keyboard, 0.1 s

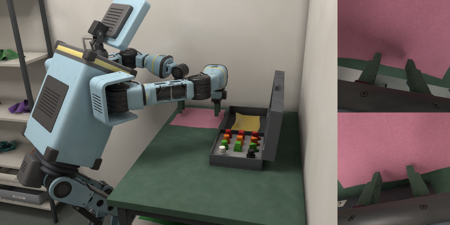R 219 681 1663, -1 100 1, 29 0 96, 46. L 35 679 1722, -1 100 0, -28 0 -96, 45. Base. Camera 718, -2 37 93, 100 5 0

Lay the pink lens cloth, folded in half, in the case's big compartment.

R> f5 w1 L> f5
